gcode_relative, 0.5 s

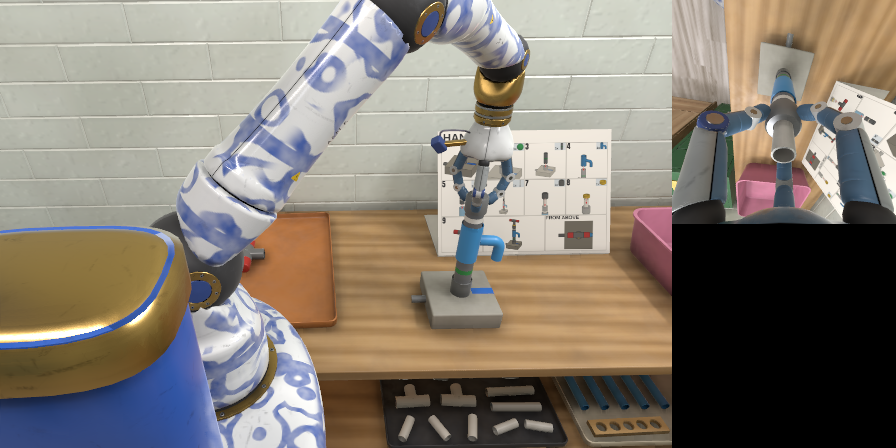R 383 -427 1020, 0 0 -100, 93 -35 0, 34, tips 0 -26 145, 21 13 145, -21 13 145. Base. Camera -340 -145 1442, 84 -3 -54, -4 -100 -1

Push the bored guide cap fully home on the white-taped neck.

G91 G1 X0.8 Y-0.3 Z9.3 A0.2 B0.3 C0.0 S18.7
